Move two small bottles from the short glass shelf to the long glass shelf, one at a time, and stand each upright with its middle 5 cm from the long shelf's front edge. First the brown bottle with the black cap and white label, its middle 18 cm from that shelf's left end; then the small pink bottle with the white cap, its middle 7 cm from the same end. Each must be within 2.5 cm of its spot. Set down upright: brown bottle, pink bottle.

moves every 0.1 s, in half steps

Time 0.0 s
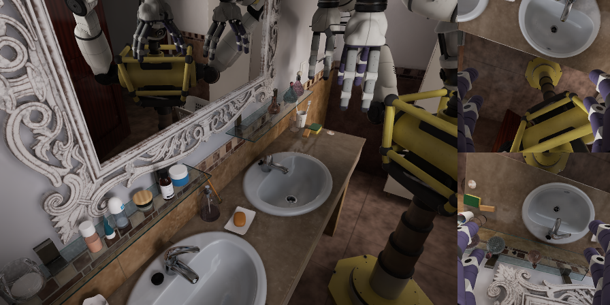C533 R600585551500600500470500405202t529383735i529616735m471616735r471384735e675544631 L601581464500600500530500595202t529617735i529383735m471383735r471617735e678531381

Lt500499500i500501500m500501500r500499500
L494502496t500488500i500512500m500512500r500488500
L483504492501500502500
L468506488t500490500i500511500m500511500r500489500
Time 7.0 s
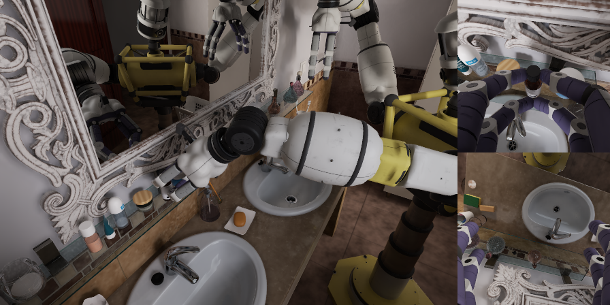C533 R600585551500600500470500405202t529383735i529616735m471616735r471384735e675544631 L452627409433567532543500590018t529521735i529477735m471490730r471511730e621592356

Lt500485494r500490496
hold
hold
hold
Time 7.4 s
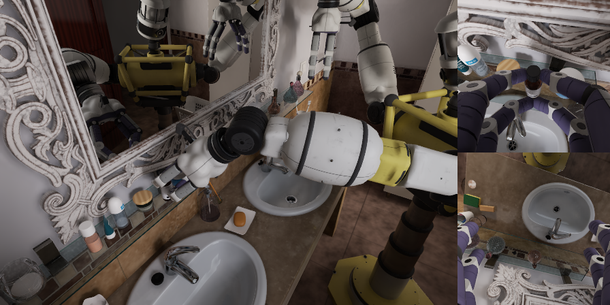C533 R600585551500600500470500405202t529383735i529616735m471616735r471384735e675544631 L452627409433567532543500590018t529521735i529477734m471490730r471510730e621592356

hold
hold
L501500502
hold
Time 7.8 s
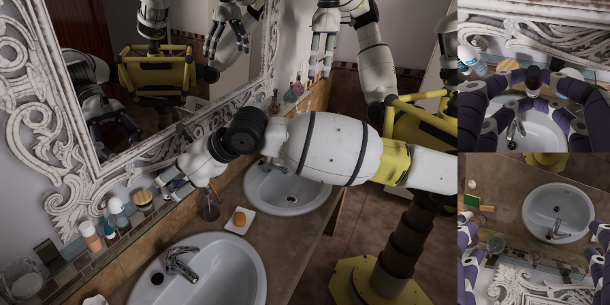C533 R600585551500600500470500405202t529383735i529616735m471616735r471384735e675544631 L452627409433567532543500590018t529521735i529477734m471490730r471510730e621592356

L500500500
hold
L500498500
L500486500
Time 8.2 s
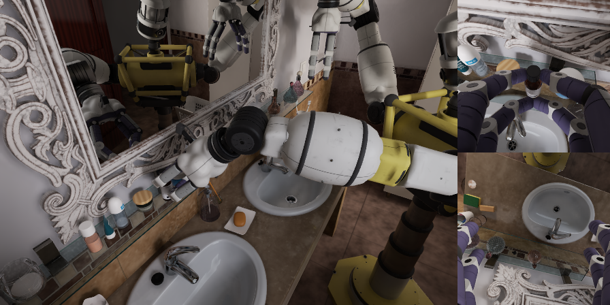C533 R600585551500600500470500405202t529383735i529616735m471616735r471384735e675544631 L452627409433567532543500590018t529521735i529477734m471490730r471510730e621592356

L500468500
L503448501
L505436506
L513438518
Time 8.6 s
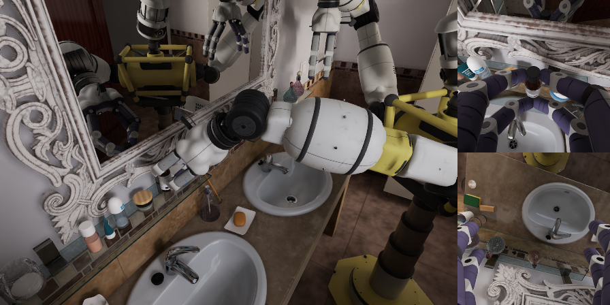C533 R600585551500600500470500405202t529383735i529616735m471616735r471384735e675544631 L453616410433567532543500590018t529521735i529477734m471490730r471510730e621590361

L520448530
L530464541
L539476553
L549492566
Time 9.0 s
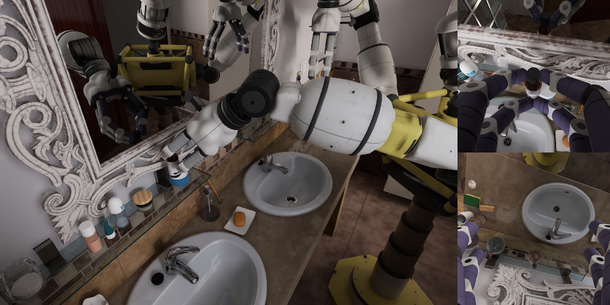C533 R600585551500600500470500405202t529383735i529616735m471616735r471384735e675544631 L459609420432567531542501591018t529521735i529477734m471490730r471510730e625582361

L557498573e537444481
L564500583e540444491
L567500586e538446501
L566500584499504498500e531456506
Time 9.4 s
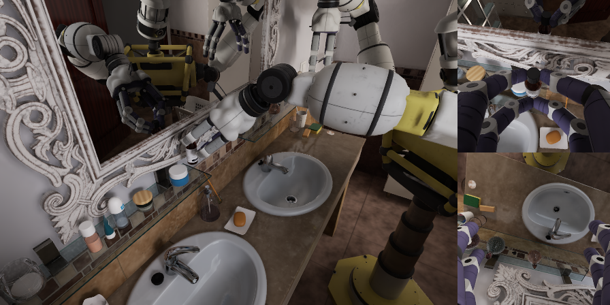C533 R600585551500600500470500405202t529383735i529616735m471616735r471384735e675544631 L473609437432566531542501591018t529521735i529477735m471490730r471510730e634570359

L565502585501508497500e525466506
L565502585501514497500e519476503
L563502581501518497500e511488500
L563500581501522497500e505496496
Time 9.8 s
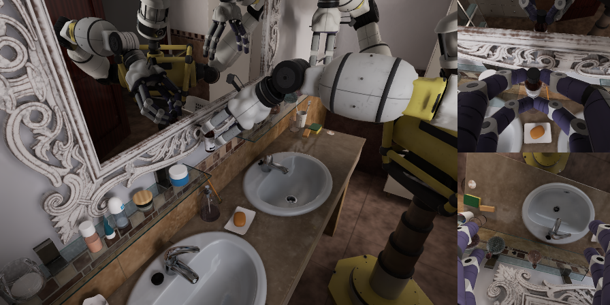C533 R600585551500600500470500405202t529383735i529616735m471616735r471384735e675544631 L487610455435567536550502587018t529521735i529477734m471490730r471510730e639563360

L561502582501524497500e499502492
L559500583501526497500e494508492
L558500579501526497500e490514493
L560502580501528497500e486520493
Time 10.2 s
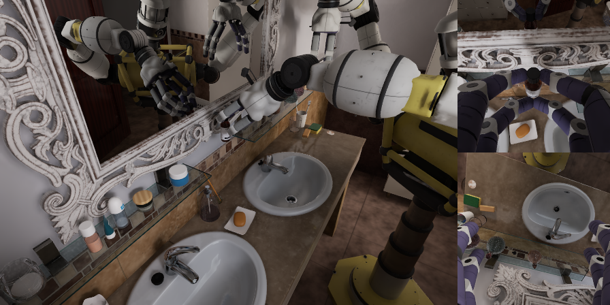C533 R600585551500600500470500405202t529383735i529616735m471616735r471384735e675544631 L500610474442567547564502577018t529521735i529477734m471490730r471510730e640562360

L558502581504528498500e481520497
L558502581504528498500
L557502584501528497500
L557502582501528497500
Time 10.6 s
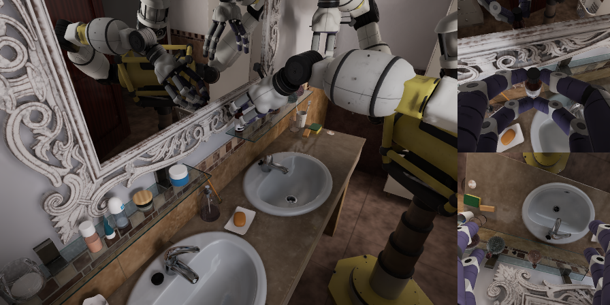C533 R600585551500600500470500405202t529383735i529616735m471616735r471384735e675544631 L513611492452567557577502563018t529521735i529477734m471490730r471510730e637565361

L557500584502528499500
L557502582502526499500
L557500582504522498500e482516528
L557502584503520497500e485512531
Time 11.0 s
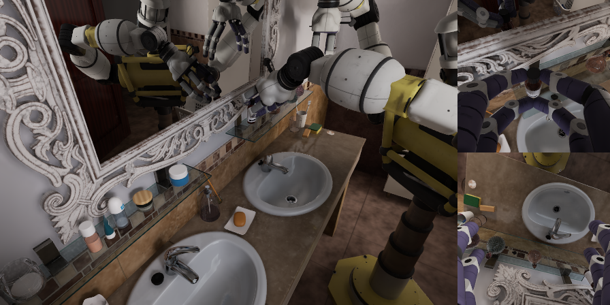C533 R600585551500600500470500405202t529383735i529616735m471616735r471384735e675544631 L526611510463567564587501549018t529521735i529477734m471490730r471510730e633569366

L559502583502518499500e489508534
L558504579502514499500e493502534
L552506571502508499500
L544516559
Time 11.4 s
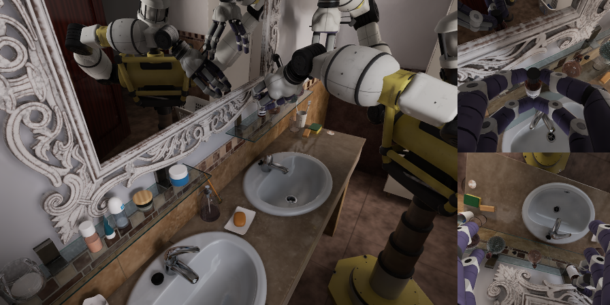C533 R600585551500600500470500405202t529383735i529616735m471616735r471384735e675544631 L537612525469567567591500542018t529521735i529477734m471490730r471510730e632568374

L535530548
L524546533
L515554518
L508548507
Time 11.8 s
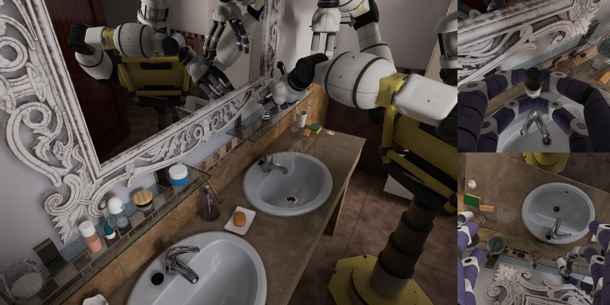C533 R600585551500600500470500405202t529383735i529616735m471616735r471384735e675544631 L543622533469567567591500542018t529521735i529477734m471490730r471510730e632568377

L503534501
L499518498
hold
hold
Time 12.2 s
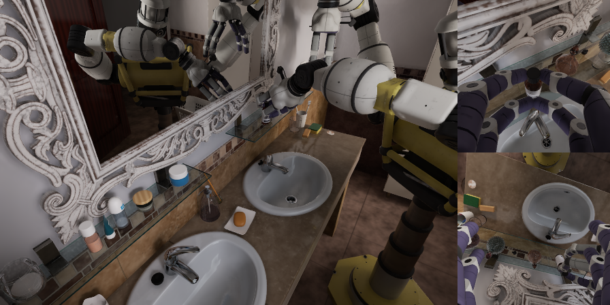C533 R600585551500600500470500405202t529383735i529616735m471616735r471384735e675544631 L543626533469567568591500542018t529521735i529477734m471490730r471510730e631570376

hold
hold
L500504500
L500508500e503496501
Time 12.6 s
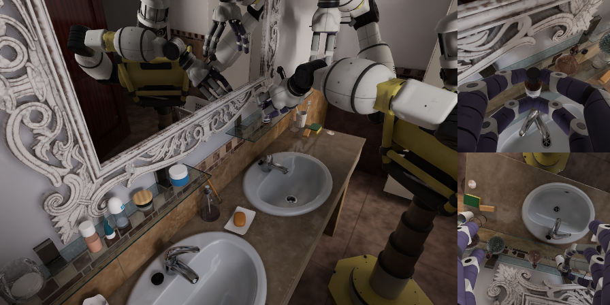C533 R600585551500600500470500405202t529383735i529616735m471616735r471384735e675544631 L543626533469567568591500541018t530521735i529477734m471490730r471510730e631570376

L500500500
hold
hold
hold
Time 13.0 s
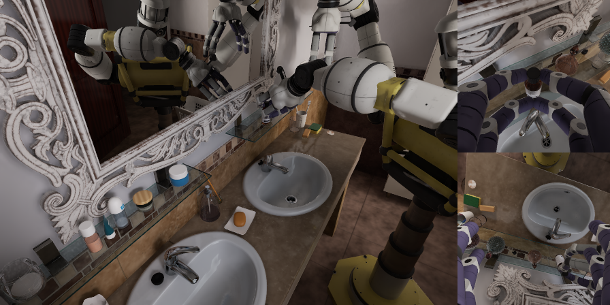C533 R600585551500600500470500405202t529383735i529616735m471616735r471384735e675544631 L543626533469567568591500541018t530521735i529477734m471490730r471510730e631569376

hold
hold
Li500521492r500491496
Lt500493498i500510497m500504499r500496499
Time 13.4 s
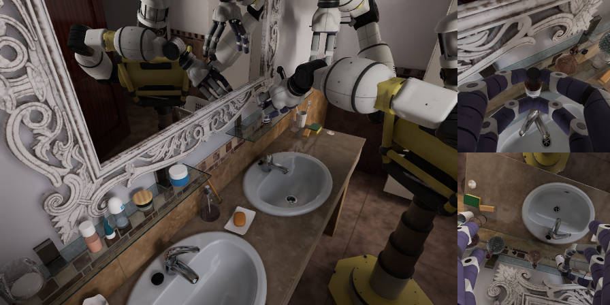C533 R600585551500600500470500405202t529383735i529616735m471616735r471384735e675544631 L543626533469567567591500541018t530521735i529477735m471490730r471510730e631569376

Lt500501500i500500501m500499500r500501500
Lt500502500i500498500m500498500r500502500
Lt500504500i500496500m500496500r500504500
Lt500511499i500489499m500485501r500514501
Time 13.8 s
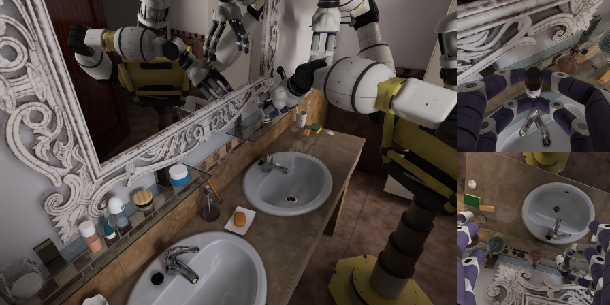C533 R600585551500600500470500405202t529383735i529616735m471616735r471384735e675544631 L543626533469567567591500542023t530524735i529475735m471487731r471513731e631569376

Lt500512500i500487500m500482503r500518503
Lt500508500i500493500m500484503r500516503
Lt500502500m500490502r500510502
Lm500495501r500505501
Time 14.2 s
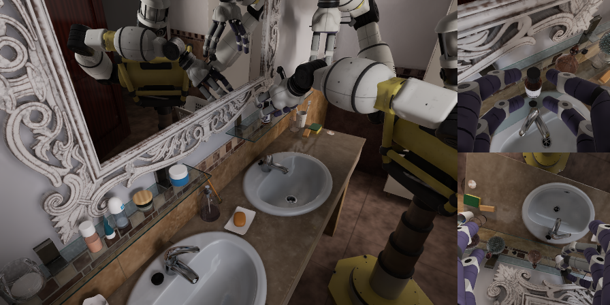C533 R600585551500600500470500405202t529383735i529616735m471616735r471384735e675544631 L543626533469567567591500541044t530534735i529465735m471468734r471532734e631569376

Li500501500r500503501
hold
hold
R500498500 L500498500e493510494
R500490500e532472479 L502490499e482518489
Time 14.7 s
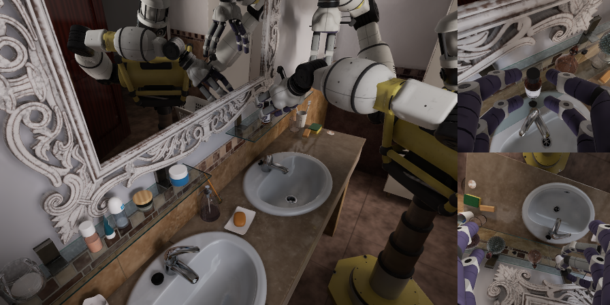C533 R600585551500600500470500405202t529383735i529616735m471616735r471384735e675544631 L543625533469567567591500541043t530534735i529465735m471467734r471534734e631570376

R500476500e560440458 L500478500e474516485
R503460497e564422452 L502458499e472508486
R502448499e543430463 L500448500e473502488
R498448501e519446483 L499452503e477498493
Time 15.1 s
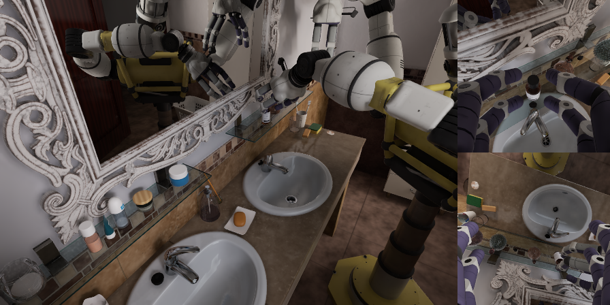C533 R600575551500600500470500404202t529383735i529616735m471616735r471384735e686530623 L543616533469567567591500542043t530534735i529465735m471467734r471534735e625572373

R497454503e506454495 L499456503e480492496
R500456500e502456499 L501456502e483488497
R502456499e502456499 L500456500e485486496
R500458500e502456499 L500460500e486486498
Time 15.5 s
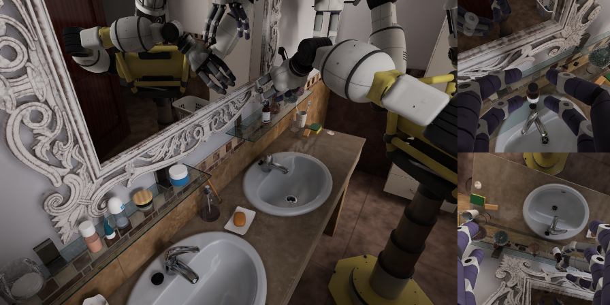C533 R600565551500600500470500405202t529383735i529616735m471616735r471384735e687520622 L543606533469567567591500542043t530534735i529465735m471467734r471534734e622569372

R498462501e500458500 L501462502e486486498
R500462500e498460501 L501462502e484490498
R500468500e500462504 L500468500e483496497
R500482500e500472504 L500482500e483506497
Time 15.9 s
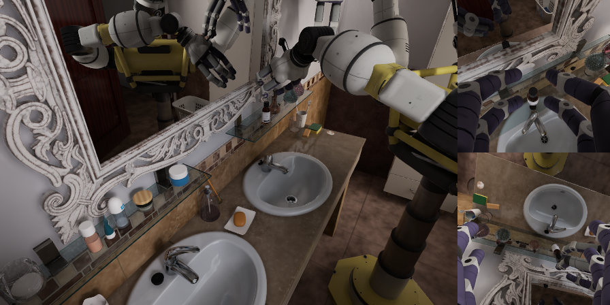C533 R600558551500600500470500405202t529383735i529616735m471616735r471384735e687511622 L543599533469567567591500542043t530534735i529466735m471467734r471534735e619567372

Le488514499
hold
hold
hold
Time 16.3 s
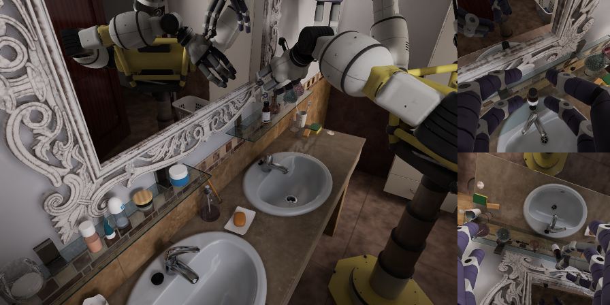C533 R600558551500600500470500405202t529383735i529616735m471616735r471384735e687510623 L543599533469567567591500541043t530534735i529466735m471467734r471534735e617569372

hold
L491502489t500498500i500503499m500501500r500498500
L482502475t500494498i500509497m500508498r500491498
L472502458501500502500t500498499i500503499m500502499r500497499
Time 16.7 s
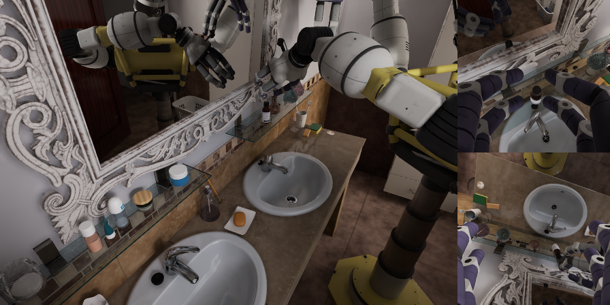C533 R600558552500600500470500405202t529383735i529616735m471616735r471384735e687510623 L541599530469567567591500542034t530530734i529471733m471471733r471529734e617569370

L464502444503498501500t500494498i500509498m500509498r500491497
L453502429503494503500t500500501i500500501m500500501r500499500
L446502419504490505500t500495499i500507498m500508498r500492498
L443502412505488506500t500503502i500496502m500496502r500504502
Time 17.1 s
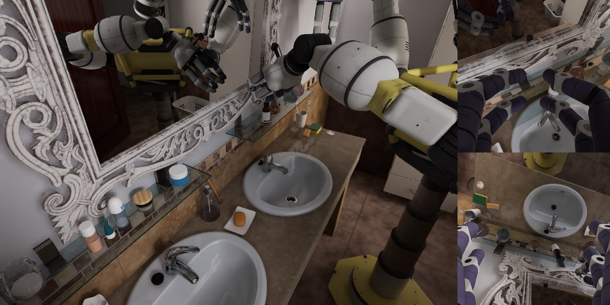C533 R600558552500600500470500405202t529383735i529616735m471616735r471384735e687510623 L530599514463564567588502547027t530527733i529475732m471475732r471524732e617573359

L445502413507488506500t500502501r500505502
L444504414508486507500
L444504414508484507500e518506433
L445504413508484507500
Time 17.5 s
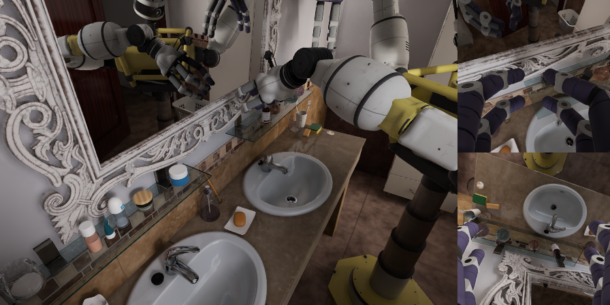C533 R600558551500600500470500405202t529383735i529616735m471616735r471384735e687510623 L518600495453558567583503556034t530530734i529471735m471470735r471530734e620576344

L446502410507482510500
L447504412507482510500
L446502415509482509500
L445504411509480511500
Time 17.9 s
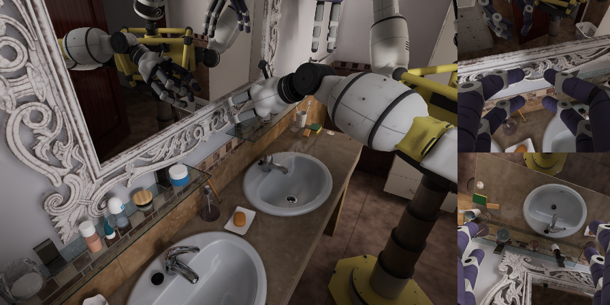C533 R600558551500600500470500405202t529383735i529616735m471616735r471384735e687510623 L505600475440550563574505567034t530530734i529470735m471470735r471530734e624578331

L445506413509480511500
L445504411509480511500e523506454
L445504411509480511500
L447504412509478511500
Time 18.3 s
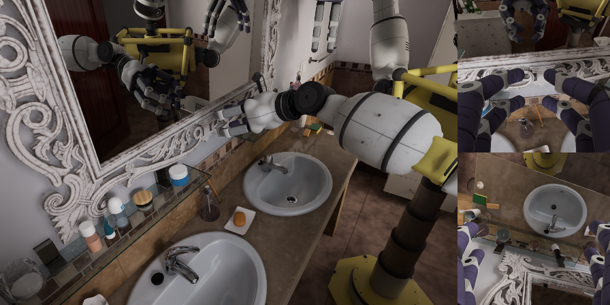C533 R600558551500600500470500405202t529383735i529616735m471616735r471384735e687510623 L494601459429541558565506576034t530530734i529470735m471470735r471530734e629581321

L445504411509478511500
L446502415509478511500
L446506415509478511500
L445506413510478513500
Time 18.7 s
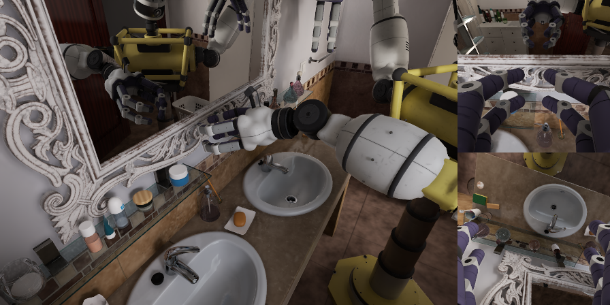C533 R600558552500600500470500405202t529383735i529616735m471616735r471384735e687510623 L481601437417530547550504586035t530530734i529470735m471470735r471530734e631588313

L444504415510480513500
L444504414510480513500
L444506414509480511500e498558486
L444506415509480511500e496558491
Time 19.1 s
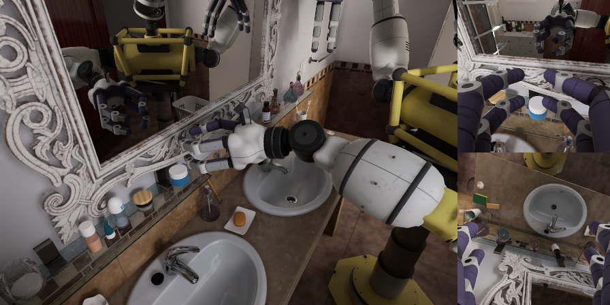C533 R600558551500600500470500405202t529383735i529616735m471616735r471384735e687510623 L468602418409521537538501592035t530530734i529470735m471470735r471530734e632599309

L444504414509480511500e495564494
L442508414508482512500e491564500
L437510414508482512500e491560504
L438512420507484510500
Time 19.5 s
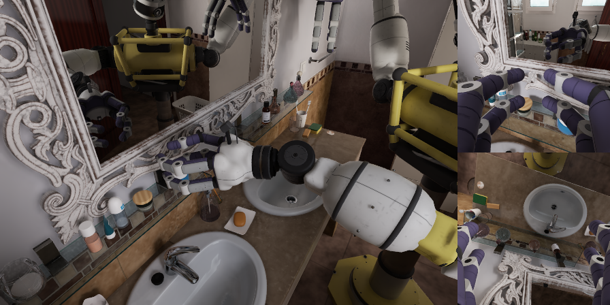C533 R600558551500600500470500405202t529383735i529616735m471616735r471384735e687510623 L455603399405513527527498596035t530530734i529470735m471470735r471530734e631609308

L436510421507484510500
L432512423506484508500
L431516426505486506500
L427518425
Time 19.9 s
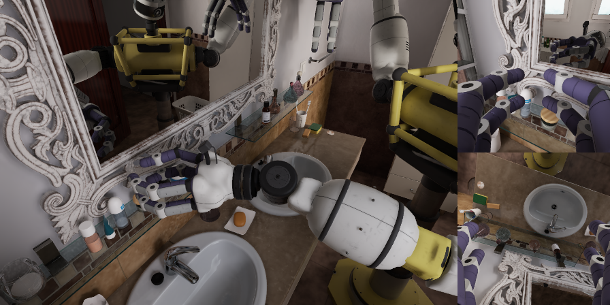C533 R600558551500600500470500405202t529383735i529616735m471616735r471384735e687510623 L441605382402508519519495598035t530530734i529470735m471470735r471530734e628616312

R500500500 L425520431502496504500e476500535
L423520432e474484545
L426522437e469470553
Re499502503 L434520446500496500500e470462560
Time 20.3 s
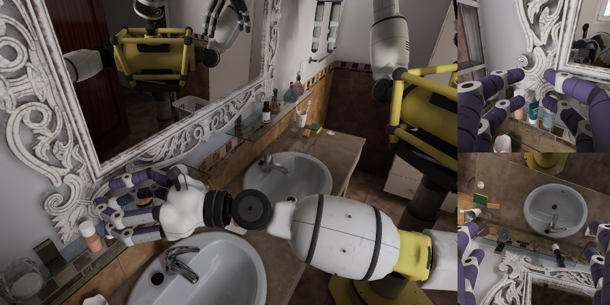C533 R600558551500600500470500405202t529383735i529616735m471616735r471384735e687510623 L427610370402506520519494598035t530530734i529470735m471470735r471530734e622612321

L446510458e470456564
L459514468e473458562
L467502475
L480496485
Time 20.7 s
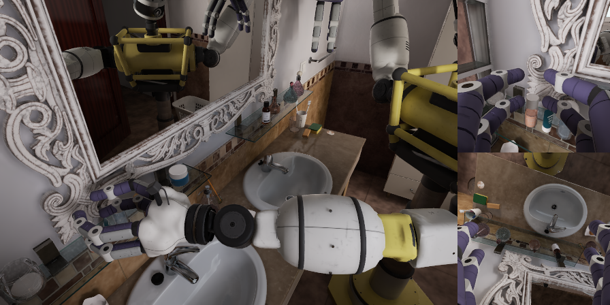C533 R600558551500600500470500405202t529383735i529616735m471616735r471384735e687510623 L417612361402505520519494598035t530530734i529470735m471470735r471530734e617603334

hold
hold
L498500501
hold
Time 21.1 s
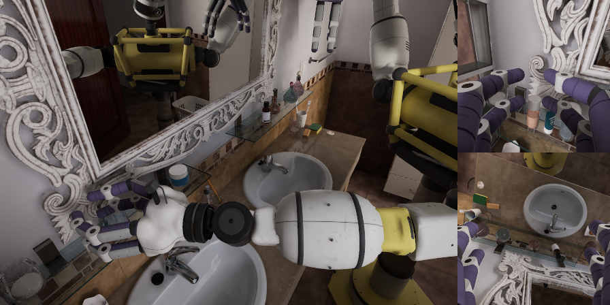C533 R600558551500600500470500405202t529383735i529616735m471616735r471384735e687510623 L417612361402506518518494598035t530530734i529470735m471470735r471530734e617601336

hold
L496504502
L493506503
L489512505499502498500
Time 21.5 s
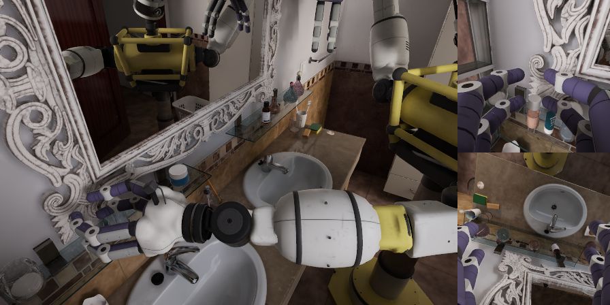C533 R600558551500600500470500405202t529383735i529616735m471616735r471384735e687510623 L416613362402506518518494598035t530530734i529470735m471470735r471530734e616601338

L486510504498504496500e485470559
L485504500e482482563
L486500502498500496500
L486508504498500496500
